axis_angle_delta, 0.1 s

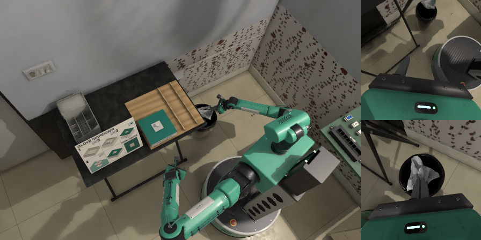R 600 -267 399, 52 28 -81, 46 -89 -2, 2. L 384 326 679, 26 -51 -82, -89 -45 0, 59. Base. Camera 67 758 2383, 28 -35 -89, -68 -73 6

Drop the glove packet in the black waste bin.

right position: 1.7 1.2 -3.4; rotation: -0.70 -0.14 -0.70 0.1; gripper: 0.3
left position: 0.0 0.0 0.0
base: 0.0 0.0 0.0
